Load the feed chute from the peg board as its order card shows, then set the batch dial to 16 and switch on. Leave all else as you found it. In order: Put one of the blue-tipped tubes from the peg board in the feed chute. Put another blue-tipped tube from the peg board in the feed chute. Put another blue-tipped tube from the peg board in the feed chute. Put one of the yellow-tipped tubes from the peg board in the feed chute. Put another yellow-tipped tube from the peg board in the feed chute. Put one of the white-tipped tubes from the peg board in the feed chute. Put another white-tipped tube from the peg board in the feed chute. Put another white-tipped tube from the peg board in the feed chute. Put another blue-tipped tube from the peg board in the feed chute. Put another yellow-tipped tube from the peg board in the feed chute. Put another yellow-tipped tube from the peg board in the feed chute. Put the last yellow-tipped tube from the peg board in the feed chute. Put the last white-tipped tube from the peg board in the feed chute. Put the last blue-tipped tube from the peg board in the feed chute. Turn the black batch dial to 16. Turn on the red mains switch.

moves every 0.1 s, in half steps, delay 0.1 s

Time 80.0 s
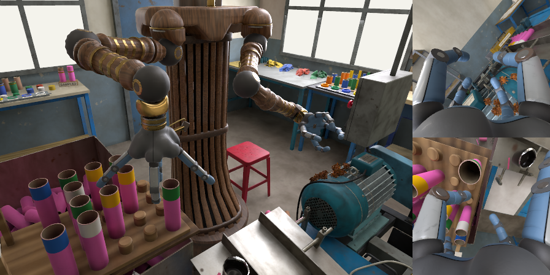C527 R466614398498600499509499400069t500456679i644500660m500544679r354500657e402535479 L629628504521500402402500479080t500550679i549500679m500451679r451500679e541577522

R403500461500508500500e486516505
R405500461500508500500e491516504
R405500461500508498500e496516501
R406506464499508498500e497524497
R413514467498506500500e504524491
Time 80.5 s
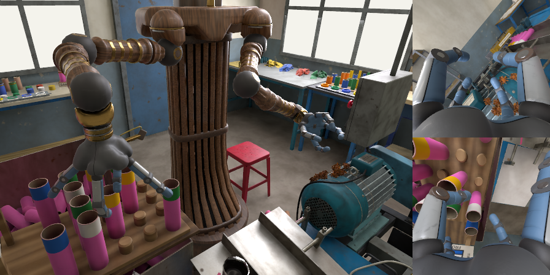C527 R439614386501600501502501400069t500456679i644500660m500544679r354500657e397538482 L629628504521500402402500479080t500550679i549500679m500451679r451500679e541577522

R436522475500504502500
R461522484
R485514496
R497502503
R501496504
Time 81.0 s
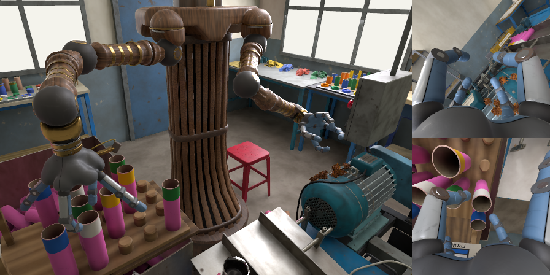C527 R426620381501600501500501400069t500456679i644500660m500544679r354500657e396543482 L629628504521500402402500479080t500550679i549500679m500451679r451500679e541577522

hold
hold
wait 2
R503496503
hold
hold
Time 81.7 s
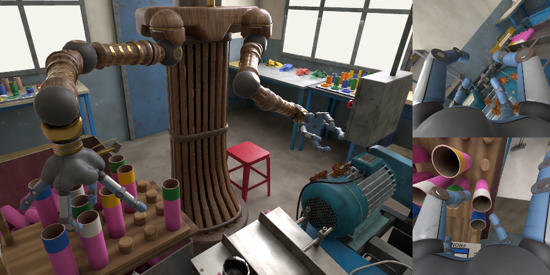C527 R426620381500600501500501400069t500456679i644500660m500544679r354500657e396543482 L629628504521500402402500479080t500550679i549500679m500451679r451500679e541577522

hold
R501512504t500504500i502500498m500495500
R503528505498500500500
R503532505t500504500m500495500
R501526504t500504500i503500497m500495500
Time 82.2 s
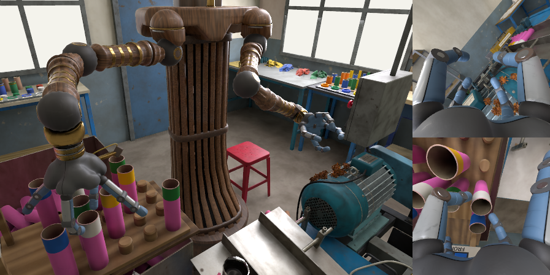C527 R426624381500600500499500400062t500459679i643500661m500541679r354500657e396545482 L629628504521500402402500479080t500550679i549500679m500451679r451500679e541577522

R501520504t500504500m500495500
R501512504t500504500m500495500
Rt500504500m500495500
R501498504t500504500m500495500
Rt500504500m500495500e510498494
